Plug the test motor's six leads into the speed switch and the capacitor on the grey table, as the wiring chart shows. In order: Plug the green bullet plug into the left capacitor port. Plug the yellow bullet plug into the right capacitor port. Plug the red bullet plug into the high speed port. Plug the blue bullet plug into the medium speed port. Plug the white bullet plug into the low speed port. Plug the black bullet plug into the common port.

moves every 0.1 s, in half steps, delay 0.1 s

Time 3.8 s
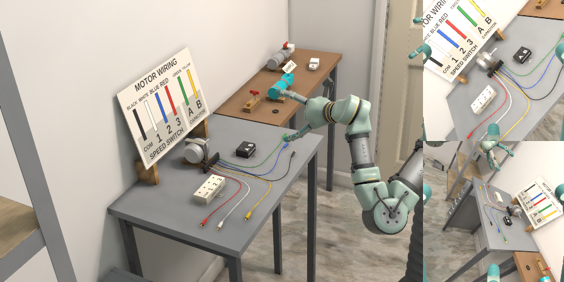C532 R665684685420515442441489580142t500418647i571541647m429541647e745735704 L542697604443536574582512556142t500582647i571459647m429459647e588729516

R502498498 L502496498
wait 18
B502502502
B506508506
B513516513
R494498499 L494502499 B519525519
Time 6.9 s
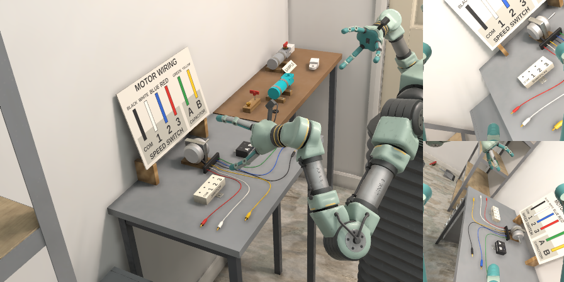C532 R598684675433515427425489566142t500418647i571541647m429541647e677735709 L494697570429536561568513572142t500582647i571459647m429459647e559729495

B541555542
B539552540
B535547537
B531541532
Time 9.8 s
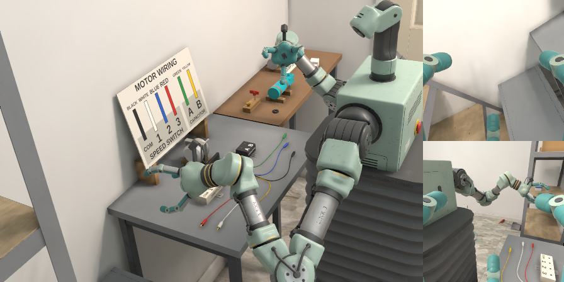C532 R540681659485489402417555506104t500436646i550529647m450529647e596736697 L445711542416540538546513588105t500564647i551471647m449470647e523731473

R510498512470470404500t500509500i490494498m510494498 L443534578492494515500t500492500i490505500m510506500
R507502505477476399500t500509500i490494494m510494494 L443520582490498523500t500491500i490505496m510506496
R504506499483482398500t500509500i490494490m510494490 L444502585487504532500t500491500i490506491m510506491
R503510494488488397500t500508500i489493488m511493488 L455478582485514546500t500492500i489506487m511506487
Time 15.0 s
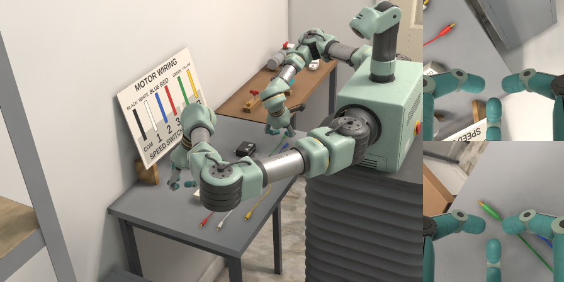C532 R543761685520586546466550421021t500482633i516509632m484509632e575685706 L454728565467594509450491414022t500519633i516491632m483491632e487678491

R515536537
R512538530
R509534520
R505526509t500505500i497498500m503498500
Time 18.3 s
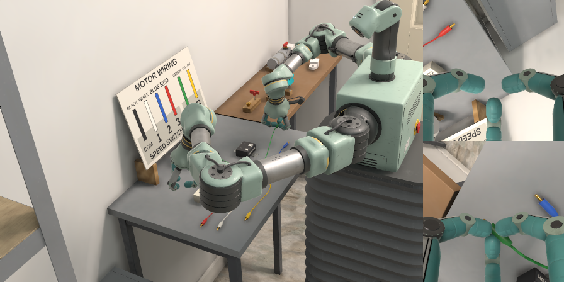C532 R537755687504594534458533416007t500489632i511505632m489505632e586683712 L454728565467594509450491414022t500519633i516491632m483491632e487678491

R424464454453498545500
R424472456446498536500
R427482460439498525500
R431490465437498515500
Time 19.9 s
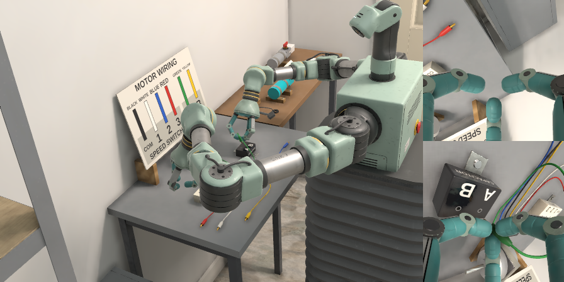C532 R501756665470581449458441431007t500489632i511505632m489505632e589710708 L454728565467594509450490414022t500519633i516491632m483491632e487678491

R503522496
R503526494
R501518496
R498510498
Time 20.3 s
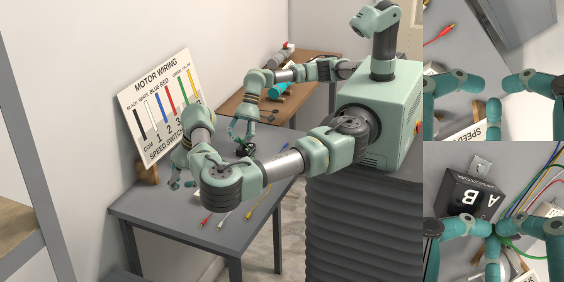C532 R501759665470581449458441431007t500489632i511505632m489505632e589712707 L454728565467594509450490414022t500519633i516491632m483491632e487678491

R496506497i496497497
R496504497
R498506498
R498506498
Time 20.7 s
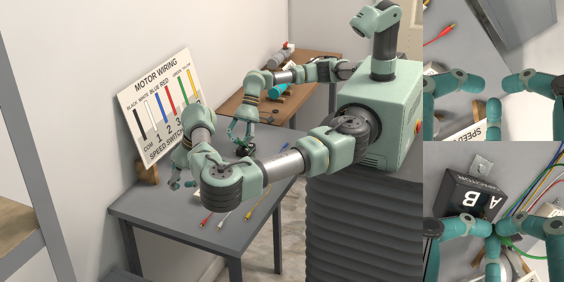C532 R501760664470581449458441431007t500489632i511505632m490505632e588712707 L454728565467594509450490414022t500519633i516491632m483491632e487678491

R498508498
R500506500509500497500
R502506500515500492500t500501500i495497496
R502504500522500487500
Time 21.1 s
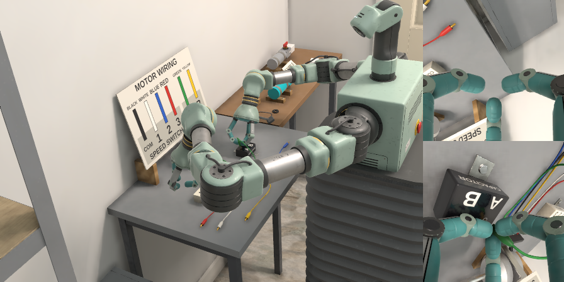C532 R501760665471582451457443429006t500490631i511505632m490505632e587712707 L454728565467594509450490414022t500519633i516491632m483491632e487678491

R504502503524500486500
R505502505526500486500
R507500505526500486500
R509500507527500484500m504497497
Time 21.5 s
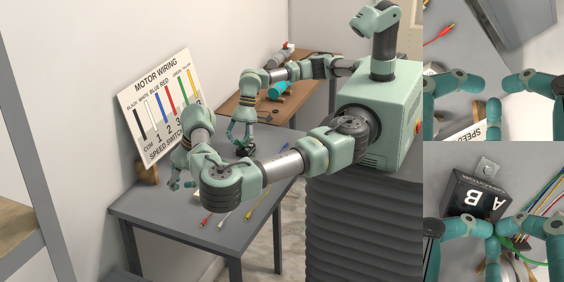C532 R501761665478590463454457422006t500490632i511505632m490505632e582707706 L454728565467594509450491414022t500519633i516491632m483491632e487678491

R507500507525500484500t500501499i495499498m504498498
R507500507518500489500m504499498
R505500505511500494500i495499498
R506500503
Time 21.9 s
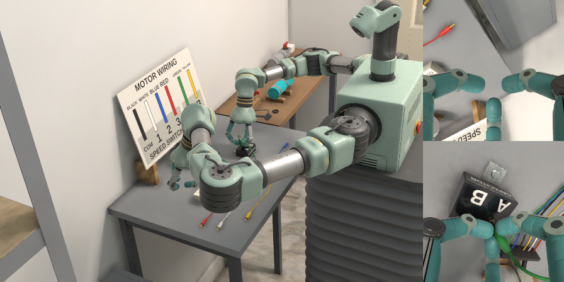C532 R501761666485596475451471418006t500491631i511505632m489505632e577702705 L454728565467594509450491414022t500519633i516491632m483491632e487678491

hold
hold
hold
R504502501i494498497m506498497
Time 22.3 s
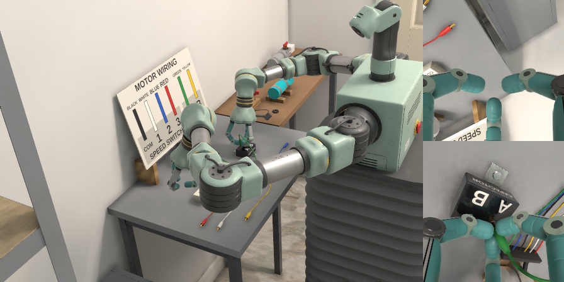C532 R502761666486596476451472417006t500491631i511505632m489505632e576701704 L454728565467594509450491414022t500519633i516491632m483491632e487678491

R506504501t500502498i492497495m507497495
R506508503m508497495
R506512503t500502499
R506514503
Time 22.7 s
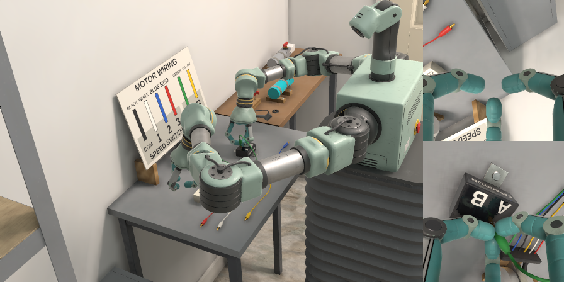C532 R502761666486596476451472417005t500493629i511505632m489505632e576702704 L454728565467594509450491414022t500519633i516491632m483491632e487678491

R506514503
hold
hold
hold
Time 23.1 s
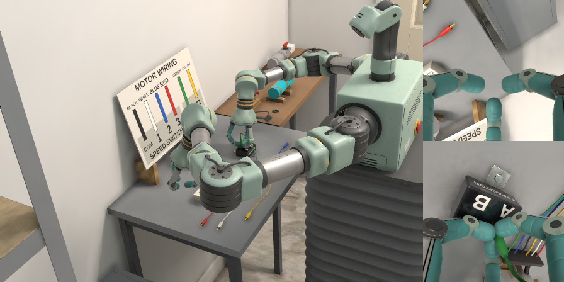C532 R502763666486596476451472417003t500493629i510504631m490504631e577703704 L454728565467594509450490414022t500519633i516491632m483491632e487678491

R504502501i495498498m505498498
R504500501i498499499m502499499
R504496501509500495500t500499500i500501500m499500500
R502490500518500489500t500498500i502501500m498501500
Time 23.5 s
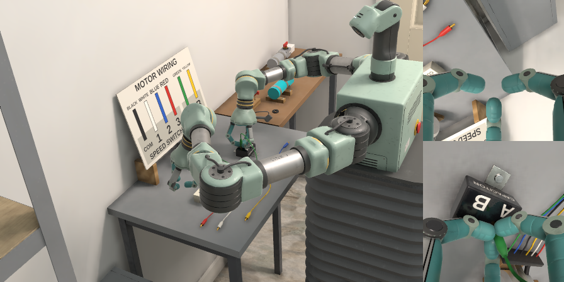C532 R502763666486596476451473417004t500493629i511504631m490504631e577703704 L454728565467594509450491414022t500519633i516491632m483491632e487678491

R500486498524500486500t500496500i502502500m498502500
R501484496527500484500t500497500
R501486496529500484500i501501500
R501486494527500484500t500498501
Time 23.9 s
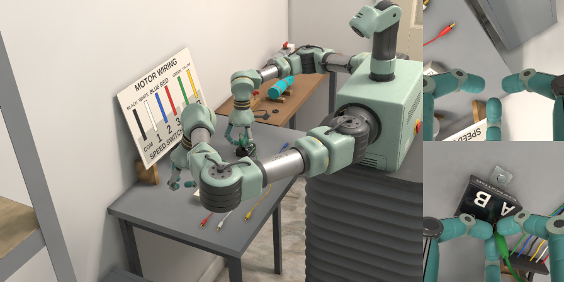C532 R502762666494599489449488415009t500490629i513506631m487506631e571698702 L454728565467594509450490414022t500519633i516491632m483491632e487678491

R503490496520500489500t500497502i500501501m500501501
Rt500496502
R504496503t500497502i500502501m499501501
Rt500503502i497499501m503499501
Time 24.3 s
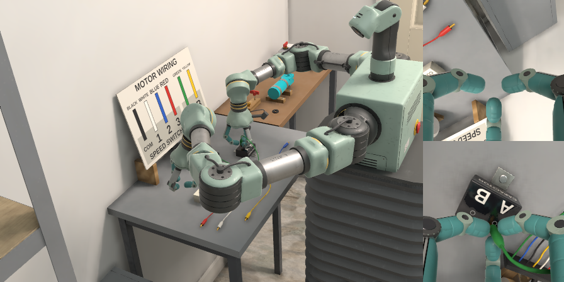C532 R502760666500600500449500414013t500486631i513507632m487507632e565693698 L454728565467594509450491414022t500519633i516491632m483491632e487678491

Rt500504501i496498501m504498501
Rt500505500i496498500m504498500
Rt500505500i499500500m501500500
Rt500504498i494497496m506497496
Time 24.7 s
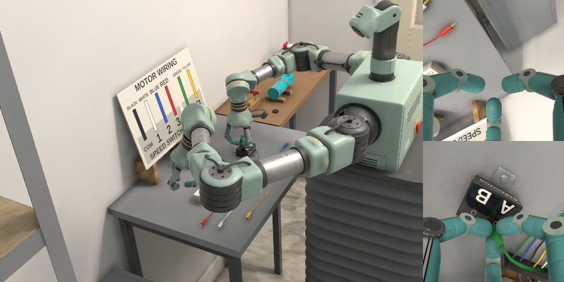C532 R502760666500600500449500414007t500490633i511506633m489506633e565693698 L454728565467594509450490414022t500519633i516491632m483491632e487678491

Rt500511491i484491487m516491487
Rt500517486i477487478m523486478
Rt500518484i476487476m525485475
hold
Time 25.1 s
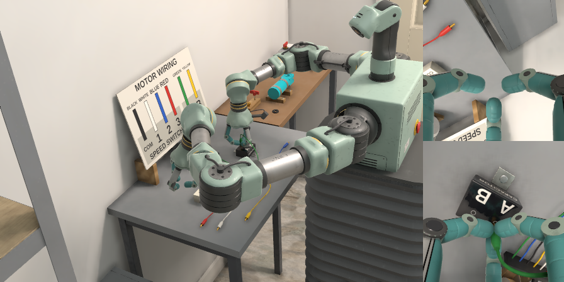C532 R502760666500600500449500414004t500491633i509505632m490506633e565693698 L454728565467594509450491414022t500519633i516491632m483491632e487678491

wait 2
R502502500
R502508500
R502516498
R504522499
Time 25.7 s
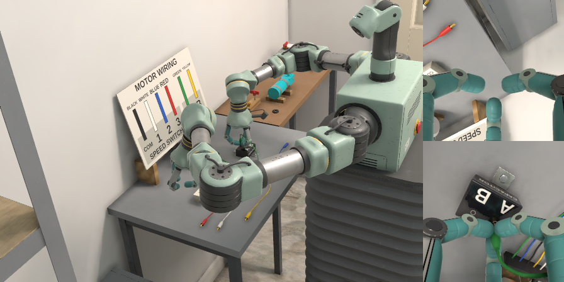C532 R502760666500600500449500414004t500491633i509505632m490506633e565693698 L454728565467594509450491414022t500519633i516491632m483491632e487678491

R504528501
R504534501
hold
hold
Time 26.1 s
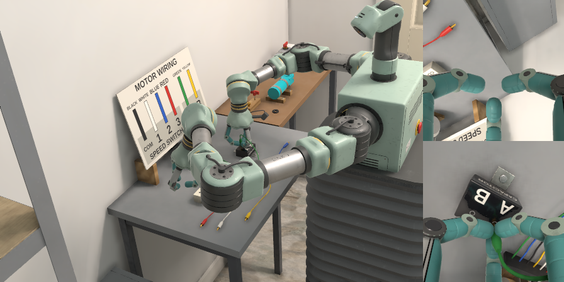C532 R502761666499600500449500414005t500491631i509505631m490506632e565693698 L454728565467594509450491414022t500519633i516491632m483491632e487678491

hold
hold
R504522503
R506514503
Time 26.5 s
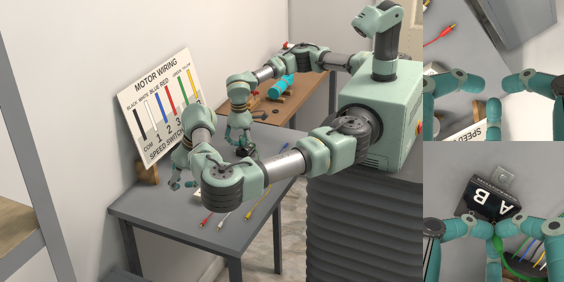C532 R502761666499600500449500414005t500491630i509505631m490506632e564694697 L454728565467594509450491414022t500519633i516491632m483491632e487678491

R506508503
R504502501
R504500501
R504496501
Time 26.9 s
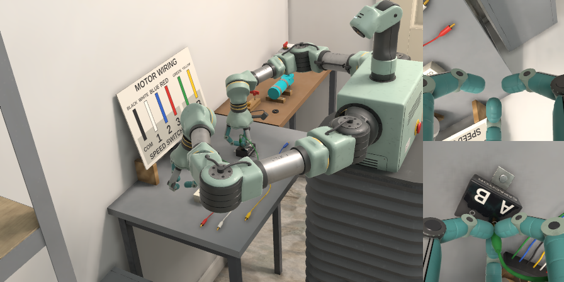C532 R502761666500600500449500414004t500491631i509505632m490506633e564693698 L454728565467594509450491414022t500519633i516491632m483491632e487678491

hold
hold
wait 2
R504502501
R504510501
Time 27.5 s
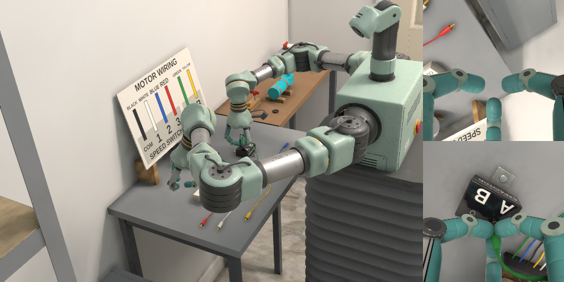C532 R502761666500600500449500414004t500491632i509505632m490506633e564693698 L454728565467594509450491414022t500519633i516491632m483491632e487678491

R504516501
R504524501
R504534501
R504544501
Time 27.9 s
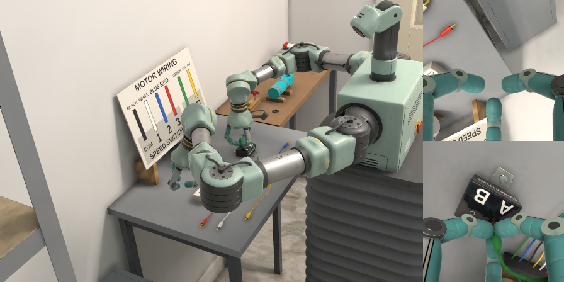C532 R502761666499600500449500414004t500491631i509505632m490506633e565693698 L454728565467594509450491414022t500519633i516491632m483491632e487678491

R503542505
hold
R504522503
hold
